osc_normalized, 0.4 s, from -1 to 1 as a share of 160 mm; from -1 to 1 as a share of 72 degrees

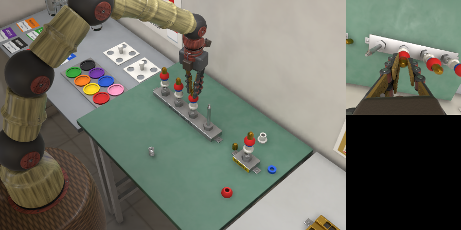R 673 5 161, 0 0 -100, -25 97 0, 19. Base. Camera -88 -809 1203, 43 53 -73, 76 -65 -3

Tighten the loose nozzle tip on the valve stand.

[-0.002, 0.001, 0.001, 0.000, -0.003, -0.008, 0.49, 0.000, 0.000, 0.000]
